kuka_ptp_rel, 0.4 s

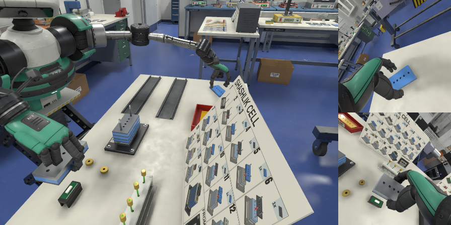R joints 118 93 -98 133 76 -68 36, 431 -294 148, 0 0 -100, 99 14 0, 50, tips 15 12 124, 24 78 126, 6 78 126, -10 43 56, -22 42 51. L joints 94 50 -92 57 61 -61 53, 675 472 43, -3 3 -100, -80 -60 0, 63, tips 15 -8 125, 24 -86 126, 6 -86 126, -10 -40 66, -21 -39 59. Torso joints 230. Base. Camera 777 -516 496, -30 78 -54, 93 36 0

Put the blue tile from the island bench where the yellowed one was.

R: PTP_REL {A1 0.01, A2 0.10, A3 0.02, A4 0.07, A5 0.01, A6 -0.01, A7 -0.03}
R: GRIP(36.0)
L: PTP_REL {A1 -0.87, A2 -1.22, A3 0.23, A4 -3.03, A5 0.34, A6 1.06, A7 -1.23}
L: GRIP(63.4)
